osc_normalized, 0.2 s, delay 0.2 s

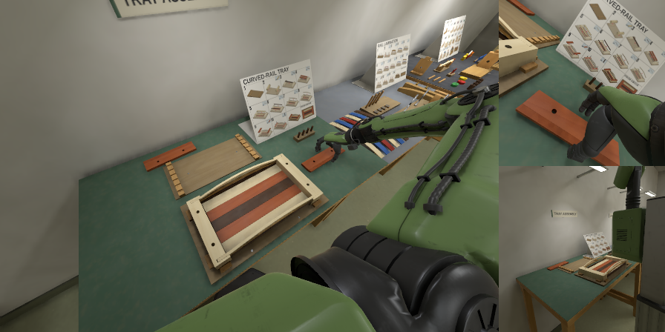R 457 -548 32, -3 0 -100, 98 17 -3, 68, tips 15 5 124, 24 88 126, 6 88 125, -10 40 66. Base. Head -23 51. Camera 119 -29 588, 57 -24 -78, -39 -92 0

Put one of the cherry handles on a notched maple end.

[-0.002, 0.001, 0.011, 0.000, 0.000, 0.000, -0.41, 0.000, 0.000, 0.000, 0.000, 0.000, 0.000, 0.000, 0.000, 0.000, 0.000, 0.000, 0.000, 0.000, 0.000, 0.000, 0.000, 0.000]
